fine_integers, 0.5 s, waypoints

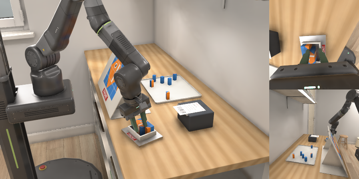R 405 -425 59, 20 6 -98, -94 -27 -21, 31. Base. Camera 163 -1298 650, 23 87 -43, 96 -27 -3
40466,-42489,5878,-23672,17797,-1885,3130,0,0,0

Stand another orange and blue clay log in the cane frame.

44806,-39303,8983,-23787,17737,-1771,2630,-7,-6,0
